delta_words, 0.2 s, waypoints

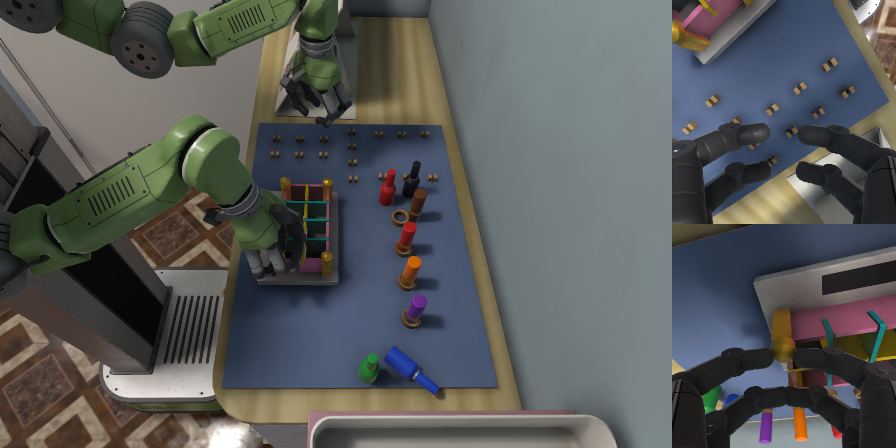R -62 606 335, 38 92 -6, 18 0 98, 15, tips 19 -15 129, 18 16 130, -18 6 129, -18 -4 129. L -23 572 650, 0 100 0, -77 0 64, 21, tips 18 18 130, 18 -19 131, -18 -19 131, -18 19 131. Base. Camera 1570, 2 83 55, 100 -2 0

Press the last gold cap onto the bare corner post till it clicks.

R left 3 down 15 tipaway 0 close 15t500519490i500471482m500477481r500523481 L right 1 tipaway 0t500500500i500500500m500500500r500500500 B499500500
